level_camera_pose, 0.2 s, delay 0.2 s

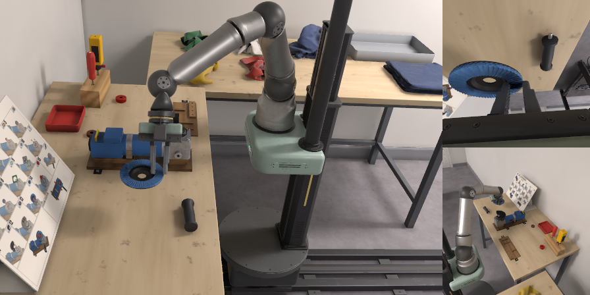R -105 715 955, 3 82 -57, 100 1 7, 20. Camera 847, 5 55 83, 100 -8 0
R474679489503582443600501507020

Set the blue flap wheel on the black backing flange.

R480670510515582445597500526000
